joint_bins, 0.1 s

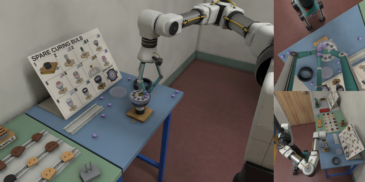R joints 100 49 -88 129 95 -89 50, 486 -127 118, 1 5 -100, 87 50 4, 17, tips 0 -15 199, 12 7 200, -13 7 199. Torso joints 284. Base. Camera 100 528 644, 45 -69 -57, -83 -55 0

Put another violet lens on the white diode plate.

131 127 131 126 132 126 126 29 128 126 128 130 129 128 127 129 128 128 128 128 128
